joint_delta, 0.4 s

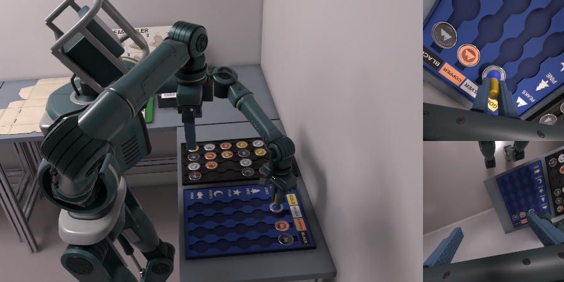R joints 157 36 -112 101 -36 102 -120, 318 -152 518, 0 0 -100, 0 100 0, 110. L joints 85 16 -108 69 -87 71 -88, 536 81 71, 0 1 -100, -63 78 1, 15. Torso joints 456. Base. Camera 437 -905 1059, -9 79 -61, 100 8 -4

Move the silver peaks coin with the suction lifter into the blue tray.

L495486502479499495512486
